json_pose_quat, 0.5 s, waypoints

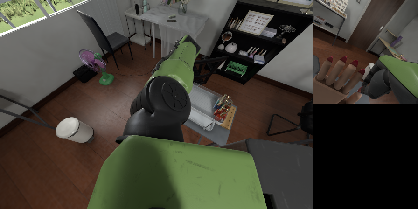R 113 -625 931, 13 8 -99, 77 61 15, 0, tips 14 42 124, 17 53 125, 6 45 63, -10 43 56. Base. Head -82 60. Camera 59 -66 1556, 7 -49 -87, -99 -14 0
{"arm": {"position": [0.113, -0.625, 0.931], "rotation": [0.040, 0.435, 0.897, 0.067], "gripper": 0.000, "thumb": [0.014, 0.042, 0.124], "index": [0.017, 0.053, 0.125], "middle": [0.006, 0.045, 0.063], "ring": [-0.010, 0.043, 0.056]}, "base": [0.000, 0.000, 0.000], "head": [-1.427, 1.056]}

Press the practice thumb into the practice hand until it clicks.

{"arm": {"position": [0.113, -0.624, 0.920], "rotation": [0.046, 0.442, 0.894, 0.052], "thumb": [0.017, 0.063, 0.114], "index": [0.021, 0.031, 0.115], "ring": [-0.010, 0.042, 0.056]}, "head": [-1.424, 1.055]}
